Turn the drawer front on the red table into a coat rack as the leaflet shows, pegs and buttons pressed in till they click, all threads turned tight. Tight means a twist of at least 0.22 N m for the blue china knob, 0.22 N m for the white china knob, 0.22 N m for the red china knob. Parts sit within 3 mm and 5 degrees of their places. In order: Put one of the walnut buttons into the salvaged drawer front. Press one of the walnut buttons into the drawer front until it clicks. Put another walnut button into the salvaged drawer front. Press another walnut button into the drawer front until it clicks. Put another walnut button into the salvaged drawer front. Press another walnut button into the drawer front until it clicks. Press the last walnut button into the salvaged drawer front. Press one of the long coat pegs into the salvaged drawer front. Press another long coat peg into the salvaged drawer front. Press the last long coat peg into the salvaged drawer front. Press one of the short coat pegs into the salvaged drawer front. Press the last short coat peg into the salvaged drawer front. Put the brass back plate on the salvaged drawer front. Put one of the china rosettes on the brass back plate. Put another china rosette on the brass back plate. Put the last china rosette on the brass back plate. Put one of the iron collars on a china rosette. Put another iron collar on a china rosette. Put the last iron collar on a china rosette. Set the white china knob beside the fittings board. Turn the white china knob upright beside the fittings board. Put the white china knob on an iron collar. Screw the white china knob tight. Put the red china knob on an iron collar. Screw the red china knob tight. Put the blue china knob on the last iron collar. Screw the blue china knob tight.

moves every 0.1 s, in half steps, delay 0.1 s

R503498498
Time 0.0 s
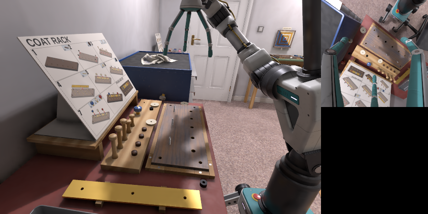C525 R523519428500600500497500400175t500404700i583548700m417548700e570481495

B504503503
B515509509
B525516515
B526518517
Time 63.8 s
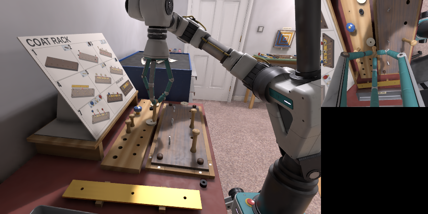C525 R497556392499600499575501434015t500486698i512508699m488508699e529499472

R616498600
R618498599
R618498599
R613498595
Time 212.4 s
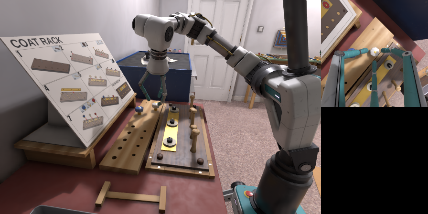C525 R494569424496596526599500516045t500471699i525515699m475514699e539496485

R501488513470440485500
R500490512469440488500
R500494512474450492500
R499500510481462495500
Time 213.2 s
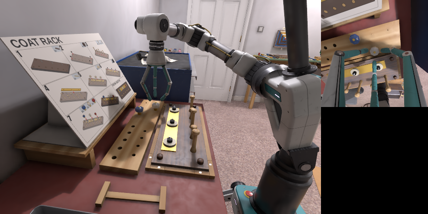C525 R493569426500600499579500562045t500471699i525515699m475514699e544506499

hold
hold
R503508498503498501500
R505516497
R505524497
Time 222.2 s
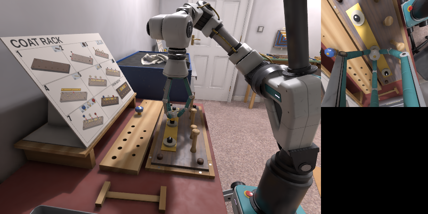C525 R511571393500600500538500408028t500480699i518511699m483511699e544483475

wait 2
Rt500508498i489494497m511493497
R502500499500496500500t500501500i500500501m500500501
R502498499500494500500t500499500i501500500m499500500
R502496499500486500500t500498500i501501500m499501500
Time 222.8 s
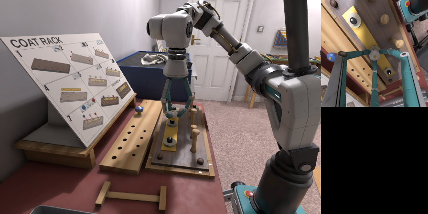C525 R511571393500600500536500407031t500479699i519512699m482512700e544483475

R503496498500450500500t500498500i501501499m499501499
R503496498500410500500t500497500i502501500m498501500
R501496497500382500500
R501496497500374500500m499501500
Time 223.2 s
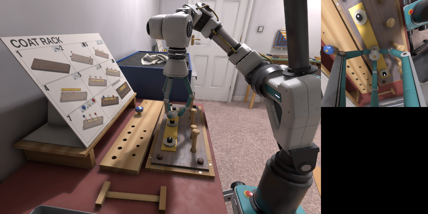C525 R512571393500600500567500426036t500476699i521513699m479513700e541488477

R501498497501372502500t500499500i501500500m498501500e474544511
R503498498501372502500t500498500i502500500
R503498498501372502500
R503498498502372499500m499500500e480536505
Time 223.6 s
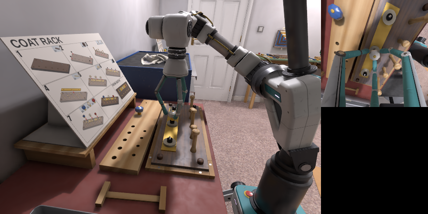C525 R512570393500600500600500495040t500474699i522513699m477514700e536495478

R501498497502372499500t500499501
R501498497500372500500
R501498497500372500500
R502498499500372500500e481540504
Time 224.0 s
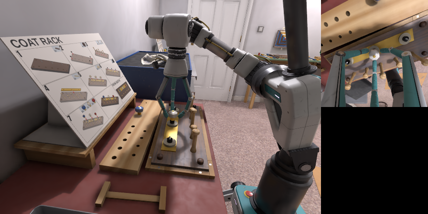C525 R512570393500600500574500567041t500472700i523513699m477514700e533501479

R501498497500372500500
R502498496500372500500
R501500497500372500500e487534506
R502500499500372500500
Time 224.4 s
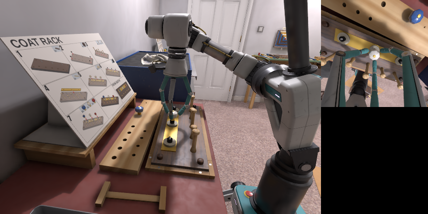C525 R512570393500600500504500600041t500472700i523513699m477514700e530507479

R502498499500372500500
R503498498500372500500
R501498497500372500500e488532500
R502498496500370500500
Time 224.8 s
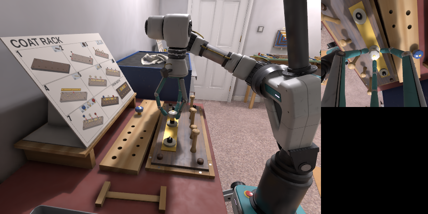C525 R511571393500600500432500573041t500472700i523513699m477514700e528513479

R502498499500370500500
R502498499500372500500e490528499
R502498499500372500500e500504504
R502498496501380502500t500504500i498499501m503498500e502494499
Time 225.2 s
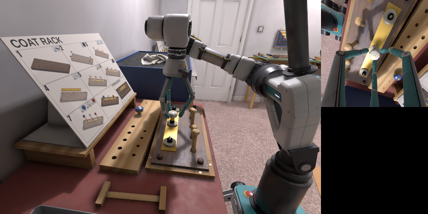C525 R511571393500600500400500502041t500472700i523513699m477514700e526516478

R502496496501418502500t500506500i496498501m505497500
Rt500506500i496498500
R500500500500492500500t500506500i495497500m505497500
R502498499500510500500t500501500i495497500m505497500
